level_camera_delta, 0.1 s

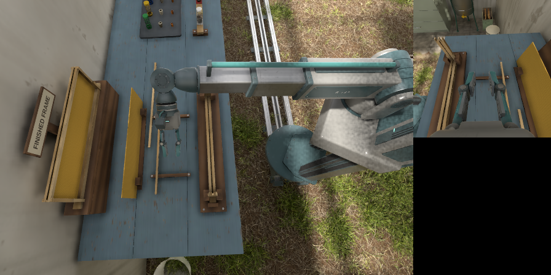R -130 623 162, 3 60 -80, -100 -1 -4, 28. Base. Camera 792, -2 95 32, 100 2 0

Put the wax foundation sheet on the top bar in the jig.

R436491534508500500500 B500500500
